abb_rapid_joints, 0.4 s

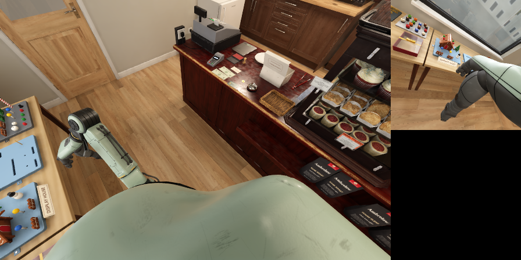R joints -5 24 107 33 -107 -43, 597 164 283, 1 0 -100, 42 91 0, 115, tips 19 -13 148, 27 125 149, 5 126 150, -16 126 145. Torso joints 755. Base. Head -39 56. Camera 85 -46 923, 43 -35 -83, -63 -78 0
MoveAbsJ [-5.4,24.5,107.0,32.7,-107.4,-43.0], vmax, fine, tool0;
g_MoveTo 115.2;
Set_thumb [19.4,-12.8,147.5];
Set_index [27.3,125.1,149.1];
Set_middle [5.1,125.7,149.9];
Set_ring [-16.2,126.2,145.4];
Set_torso [754.9];
Set_base [0.0,0.0,0.0];
Set_head [-39.1,56.2];

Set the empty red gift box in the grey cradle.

MoveAbsJ [-5.5,24.5,107.0,32.6,-107.3,-43.0], vmax, fine, tool0;
Set_thumb [19.3,-12.8,147.6];
Set_ring [-16.3,126.1,145.5];
Set_base [61.3,6.0,11.8];
